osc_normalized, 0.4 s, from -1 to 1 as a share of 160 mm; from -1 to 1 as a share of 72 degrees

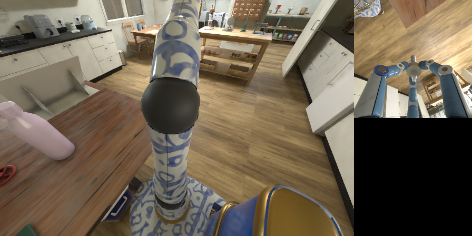R 236 -393 324, 15 -31 -94, 52 -78 34, 25, tips 0 -19 146, 19 11 146, -18 10 147. Base. Head -58 46. Camera -17 82 557, 37 -59 -72, -84 -53 0

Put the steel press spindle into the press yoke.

[0.000, 0.000, 0.000, 0.000, 0.000, 0.000, 0.85, 0.000, 0.000, 0.000, 0.000, 0.000, 0.000, 0.000, 0.000, 0.000, 0.039, 0.623, -0.001, 0.000, 0.000]
